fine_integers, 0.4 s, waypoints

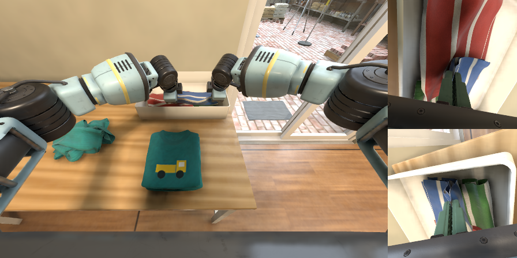R 724 -93 873, 50 4 -86, -86 -1 -50, 3. L 717 89 870, 50 -4 -87, 87 0 50, 3. Base. Head 0 50. Camera 209 0 1248, 64 0 -77, 0 -100 0
72425,-9333,87292,-19292,18907,-4731,318,71675,8866,87024,19231,19072,4727,328,0,0,0,4,8739

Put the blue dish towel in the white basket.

70225,-9364,85960,-19547,19176,-4344,0,69404,8821,85714,19521,19392,4269,0,3,-4,0,4,8719
